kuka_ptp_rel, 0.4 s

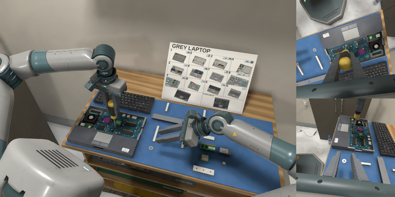R joints 84 75 -87 131 -66 42 -35, 467 -183 940, 15 78 -61, 98 -19 -1, 32. L joints 105 19 -87 103 105 -94 -116, 540 19 1003, 0 0 -100, 35 94 0, 29. Torso joints 608. Base. Camera -56 -180 1696, 69 6 -72, 8 -100 0

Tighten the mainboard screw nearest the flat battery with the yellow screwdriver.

L: PTP_REL {A1 3.08, A2 0.08, A3 -4.25, A4 -0.34, A5 2.32, A6 3.34, A7 44.49}
L: GRIP(19.6)
